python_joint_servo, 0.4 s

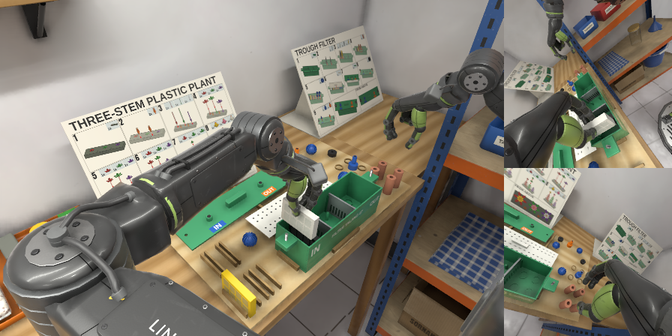R joints -6 61 28 126 57 -90 26, 388 -429 183, 0 0 -100, 99 -17 0, 32, tips 15 23 125, 24 71 125, 6 70 126, -10 40 66, -22 39 59. L joints 87 16 -90 96 95 -53 -13, 409 -101 156, -1 0 -100, -1 100 0, 9, tips 15 -34 124, 23 -58 125, 7 -59 125, -10 -43 56, -22 -42 51. Torso joints 455. Base. Camera 110 300 614, 59 -54 -60, -67 -74 0
right.servo_j([-0.111, 1.062, 0.496, 2.191, 0.991, -1.565, 0.461])
right.gripper.move(0.032)
right.move_thumb(0.015, 0.023, 0.125)
right.move_index(0.024, 0.071, 0.125)
right.move_middle(0.006, 0.070, 0.126)
right.move_ring(-0.010, 0.040, 0.066)
right.move_little(-0.022, 0.039, 0.059)
left.servo_j([1.514, 0.284, -1.570, 1.669, 1.659, -0.931, -0.223])
left.gripper.move(0.009)
left.move_thumb(0.015, -0.034, 0.124)
left.move_index(0.023, -0.058, 0.125)
left.move_middle(0.007, -0.059, 0.125)
left.move_ring(-0.010, -0.043, 0.056)
left.move_little(-0.022, -0.042, 0.051)
torso.move(0.455)
base.move(0.000, 0.000, 0.000)

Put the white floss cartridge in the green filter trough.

right.servo_j([-0.112, 1.061, 0.496, 2.189, 0.992, -1.564, 0.459])
right.gripper.move(0.033)
right.move_little(-0.022, 0.038, 0.060)
left.servo_j([1.491, 0.283, -1.587, 1.670, 1.625, -0.908, -0.205])
left.gripper.move(0.000)
left.move_thumb(0.016, -0.049, 0.120)
left.move_index(0.022, -0.051, 0.123)
left.move_middle(0.006, -0.052, 0.122)
left.move_little(-0.021, -0.042, 0.051)
